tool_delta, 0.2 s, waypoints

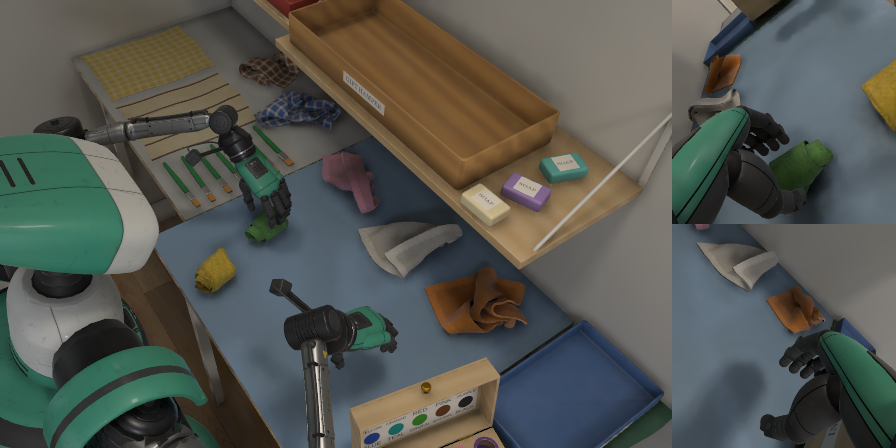R 45 963 572, 1 100 0, 75 -1 66, 60, tips 15 9 124, 21 84 125, 4 84 125, -13 85 121, -27 87 109. L -151 1034 949, 2 100 -1, -73 2 68, 55, tips 15 -12 124, 21 -82 125, 4 -82 125, -12 -82 122, -27 -84 110. Base. Camera 1092, 1 75 67, 100 -1 0

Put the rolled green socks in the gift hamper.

R500500500500500500499i500500500m500500500 L499498500500500500506t500504500i500496500m500496500r500496500l500498500 B500500500
